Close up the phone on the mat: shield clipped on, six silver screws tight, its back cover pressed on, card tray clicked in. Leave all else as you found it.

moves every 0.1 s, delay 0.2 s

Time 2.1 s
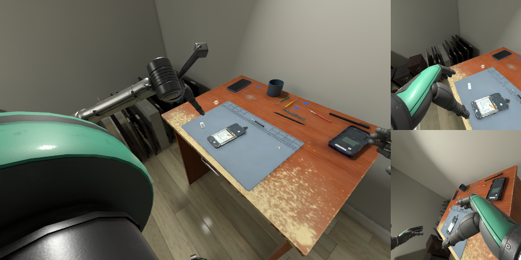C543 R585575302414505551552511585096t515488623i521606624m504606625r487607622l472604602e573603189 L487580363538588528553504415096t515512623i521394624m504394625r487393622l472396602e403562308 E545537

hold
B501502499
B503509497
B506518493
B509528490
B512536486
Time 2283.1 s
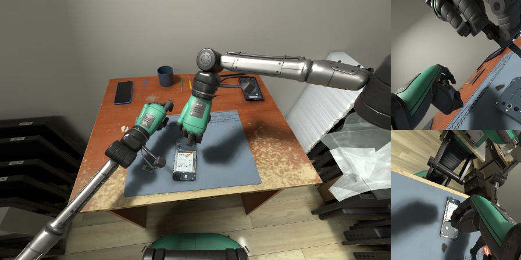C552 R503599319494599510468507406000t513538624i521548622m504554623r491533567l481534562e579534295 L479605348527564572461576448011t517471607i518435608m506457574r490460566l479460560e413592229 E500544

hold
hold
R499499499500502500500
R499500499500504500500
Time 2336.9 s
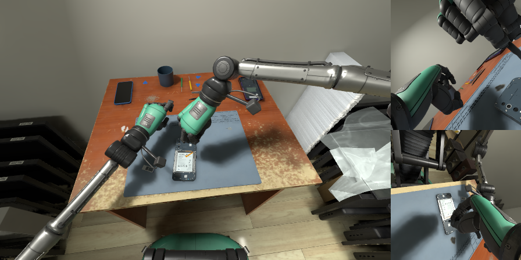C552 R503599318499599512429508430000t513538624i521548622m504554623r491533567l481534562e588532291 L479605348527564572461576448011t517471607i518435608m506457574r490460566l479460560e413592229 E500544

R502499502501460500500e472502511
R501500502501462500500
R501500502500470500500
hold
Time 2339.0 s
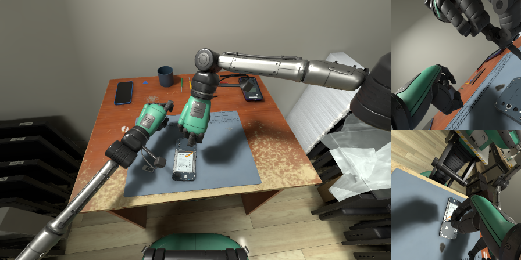C552 R503600319492599510474508404000t513538624i521548622m504554623r491533567l481534562e577534295 L479605348527564572461576448011t517471607i518435608m506457574r490460566l479460560e413592229 E500544

R500500499500504500500
hold
hold
R500500500500502500500
R500500500500504500500
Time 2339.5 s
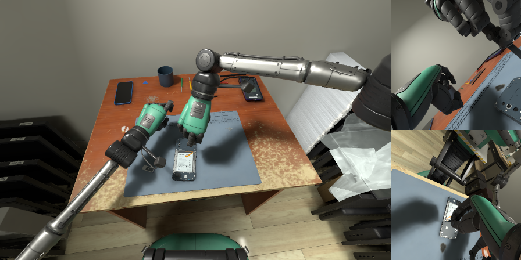C552 R503600319492599511471508405000t513538624i521548622m504554623r491533567l481534562e578534295 L479605348527564572461576448011t517471607i518435608m506457574r490460566l479460560e413592229 E500544

hold
hold
hold
R499499499500502500500
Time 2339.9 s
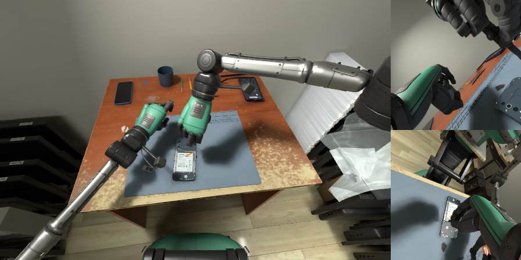C552 R504600319493599511468508406000t513538624i521548622m504554623r491533567l481534562e579534295 L479605348527564572461576448011t517471607i518435608m506457574r490460566l479460560e413592229 E500544

R499499499500503500500
R500500500500503500500
R500500500
hold
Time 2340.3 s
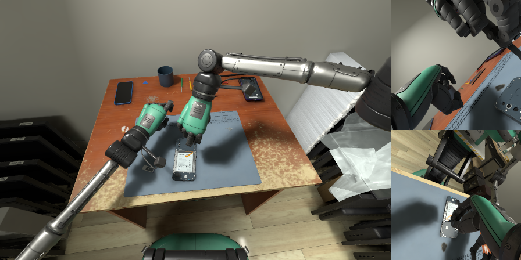C552 R503600319493599511465508407000t513538624i521548622m504554623r491533567l481534562e580534294 L479605348527564572461576448011t517471607i518435608m506457574r490460566l479460560e413592229 E500544

hold
R500499500500502500500
R500499500500503500500
R500500499500503500500
hold
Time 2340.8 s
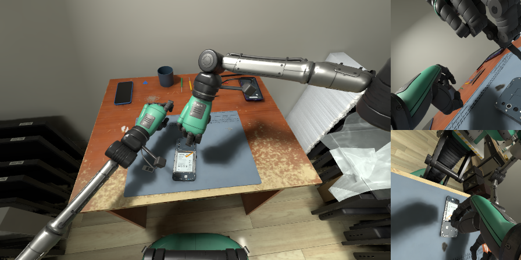C552 R503600319493599511462508408000t513538624i521548622m504554623r491533567l481534562e580534294 L479605348527564572461576448011t517471607i518435608m506457574r490460566l479460560e413592229 E500544

R501500500
hold
hold
R500499500500502500500
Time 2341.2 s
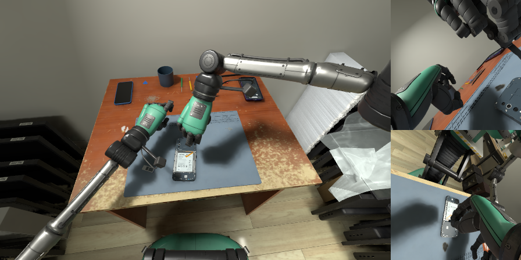C552 R503600319494599511461508408000t513538624i521548622m504554623r491533567l481534562e581534294 L479605348527564572461576448011t517471607i518435608m506457574r490460566l479460560e413592229 E500544

R500499500500504500500
hold
R499500499
hold
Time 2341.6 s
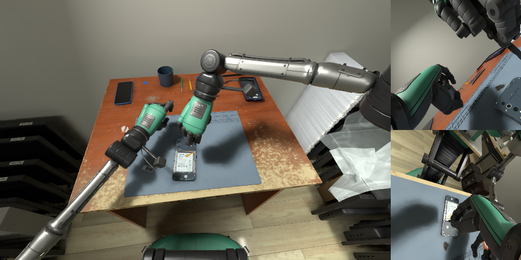C552 R503600319494599511458508410000t513538624i521548622m504554623r491533567l481534562e581534294 L479605348527564572461576448011t517471607i518435608m506457574r490460566l479460560e413592229 E500544

hold
hold
R500500500500502500500
R500500500500503500500
R501499500500503500500
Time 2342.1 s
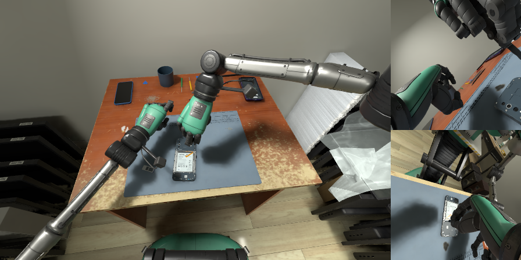C552 R503600319494599511458508410000t513538624i521548622m504554623r491533567l481534562e581534294 L479605348527564572461576448011t517471607i518435608m506457574r490460566l479460560e413592229 E500544

hold
R500499500
hold
hold
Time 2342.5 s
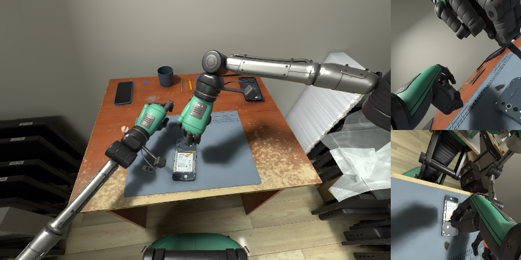C552 R503600319494599512455508411000t513538624i521548622m504554623r491533567l481534562e582534294 L479605348527564572461576448011t517471607i518435608m506457574r490460566l479460560e413592229 E500544

hold
R500501499
hold
R500501500
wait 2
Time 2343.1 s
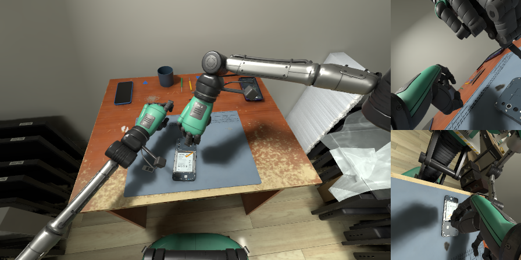C552 R503600318494599512455508411000t513538624i521548622m504554623r491533567l481534562e582535294 L479605348527564572461576448011t517471607i518435608m506457574r490460566l479460560e413592229 E500544

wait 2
R500499500
R500499500500501500500
R500499499500502500500
R500499499500504500500
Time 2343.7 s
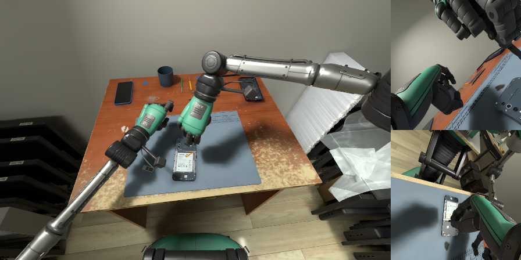C552 R503600319494599512455508411000t513538624i521548622m504554623r491533567l481534562e582535294 L479605348527564572461576448011t517471607i518435608m506457574r490460566l479460560e413592229 E500544

R500499499500504500500e502496500
R500500500500503500500
R500500500
hold
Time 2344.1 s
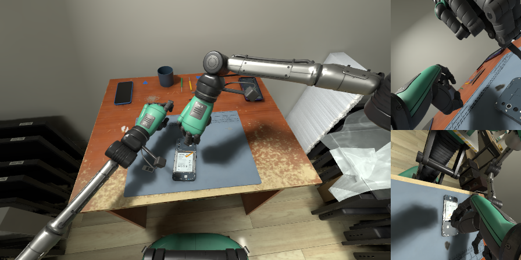C552 R503600318495599512451508413000t513538624i521548622m504554623r491533567l481534562e583534293 L479605348527564572461576448011t517471607i518435608m506457574r490460566l479460560e413592229 E500544

hold
R500499500500502500500
R500499500500503500500
R500500499500503500500
hold
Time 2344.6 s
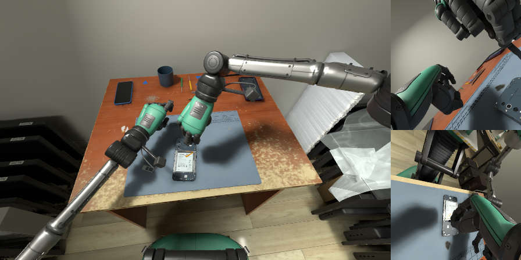C552 R503600318495599512449508414000t513538624i521548622m504554623r491533567l481534562e584534293 L479605348527564572461576448011t517471607i518435608m506457574r490460566l479460560e413592229 E500544

R500500500
hold
hold
R500500500500502500500
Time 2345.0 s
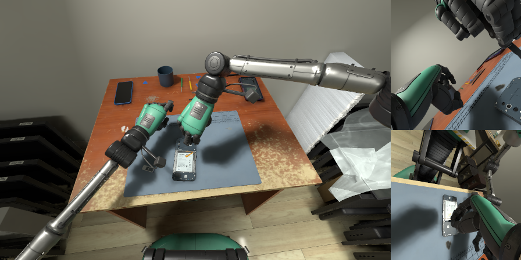C552 R503600318495599512447508415000t513538624i521548622m504554623r491533567l481534562e584534293 L479605348527564572461576448011t517471607i518435608m506457574r490460566l479460560e413592229 E500544

R500500500500503500500
R500499499500503500500
R500499499
hold
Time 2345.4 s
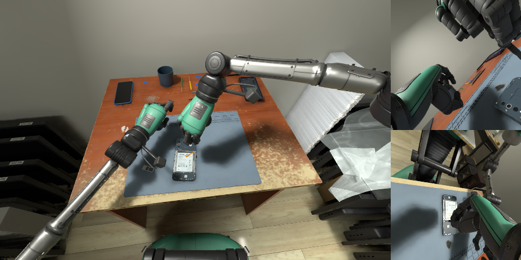C552 R503600318496599512445508417000t513538624i521548622m504554623r491533567l481534562e584534293 L479605348527564572461576448011t517471607i518435608m506457574r490460566l479460560e413592229 E500544

R500500500
hold
hold
R500500500
hold
R500501500
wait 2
